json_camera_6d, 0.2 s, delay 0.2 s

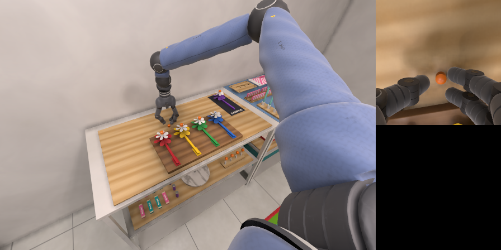R -123 -27 941, 0 75 66, 96 -18 21, 22, tips 0 -23 177, 15 21 178, -15 21 178. Base. Head -28 41. Camera 659, 0 -75 -66
{"arm": {"position": [-0.123, -0.027, 0.941], "rotation": [-0.271, -0.636, 0.723, 0.963, -0.175, 0.207], "gripper": 0.022, "thumb": [0.000, -0.023, 0.177], "index": [0.015, 0.021, 0.178], "middle": [-0.015, 0.021, 0.178]}, "base": [0.000, 0.000, 0.000], "head": [-0.484, 0.718]}

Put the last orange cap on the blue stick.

{"arm": {"position": [-0.121, -0.007, 0.956], "rotation": [-0.271, -0.635, 0.723, 0.963, -0.175, 0.207], "gripper": 0.022, "thumb": [0.000, -0.023, 0.177], "index": [0.015, 0.021, 0.178], "middle": [-0.015, 0.021, 0.178]}, "base": [0.000, 0.000, -0.001], "head": [-0.483, 0.718]}
